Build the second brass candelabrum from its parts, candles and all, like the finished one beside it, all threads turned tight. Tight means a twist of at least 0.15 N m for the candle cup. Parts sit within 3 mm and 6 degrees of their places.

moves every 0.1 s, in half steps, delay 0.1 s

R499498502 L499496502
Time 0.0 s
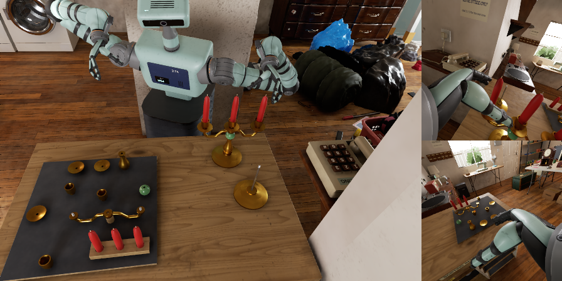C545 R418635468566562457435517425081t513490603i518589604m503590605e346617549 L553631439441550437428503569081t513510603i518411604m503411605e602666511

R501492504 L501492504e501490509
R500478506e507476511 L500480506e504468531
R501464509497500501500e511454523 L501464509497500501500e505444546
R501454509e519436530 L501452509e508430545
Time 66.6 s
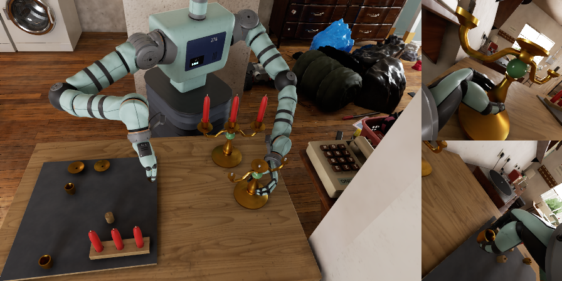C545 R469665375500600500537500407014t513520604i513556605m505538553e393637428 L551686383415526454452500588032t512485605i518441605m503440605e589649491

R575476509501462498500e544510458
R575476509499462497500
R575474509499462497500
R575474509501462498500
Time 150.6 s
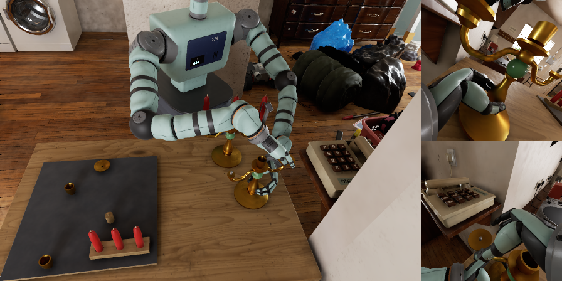C545 R566652387553579530548501412045t513500605i513579606m505537562e461637400 L551686383415526454452499588032t513485605i518441605m504440605e589649491

R400456485500488500500
R397460486500488500500
R396462488500488500500
R396464488500486500500e413476515
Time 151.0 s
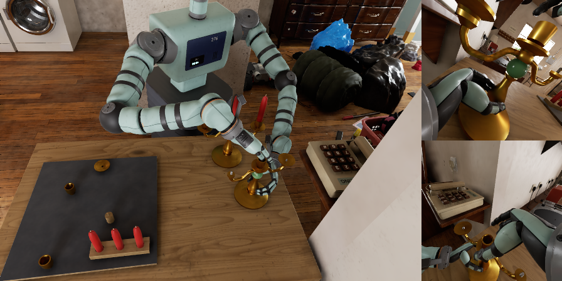C545 R545643383551579534555500416045t513500605i513579606m505537562e441630399 L551686383415526454452499588032t513485605i518441605m504440605e589649491

R396464488502486501500e414476522
R396466490502488501500
R395470492500492500500
R392476495
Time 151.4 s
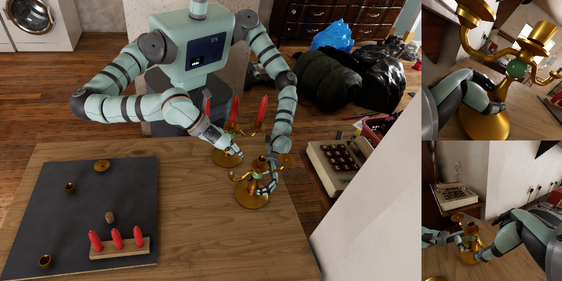C545 R522636380548579538562500421045t513500605i513579605m505537562e421624404 L551686383415526454452499588032t513485605i518441605m504440605e589649491

R389482498
R389490504500502500500e417452563
R399500510500506500500e429466567
R408506515501510503500e440510560 Le497500497
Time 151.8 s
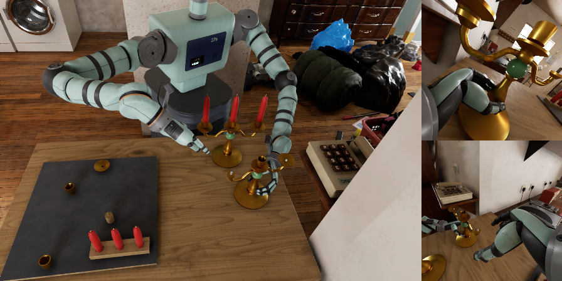C545 R498634379549579538561500421045t513500605i513579606m505537562e401614416 L551686383415526454452499588032t513485605i518441605m504440605e589649491

R408514522501516503500e441556562
R399526525500522500500
R397536530500528500500
R400542533501534503500
